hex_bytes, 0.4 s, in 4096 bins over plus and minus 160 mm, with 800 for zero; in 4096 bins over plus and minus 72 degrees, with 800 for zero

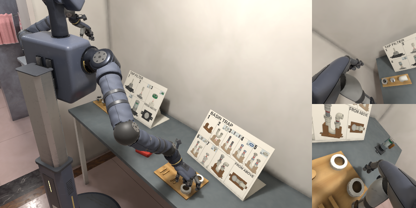R 182 942 860, 0 100 0, 91 0 -41, 87, tips 15 -3 124, 23 99 125, 6 100 125, -10 40 66, -22 39 59. L -439 456 1598, 0 100 0, -48 0 -88, 96, tips 15 12 123, 21 -106 124, 4 -106 125, -13 -107 122, -28 -104 102. Base. Camera 1001, 2 50 87, 100 -3 0

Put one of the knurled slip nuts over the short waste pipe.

80580291C8008008003EF8018628007FE7B47FF7FF79C7FE800800800800800800800800800800800800000800800800800800800800800800800800800800800800800800800
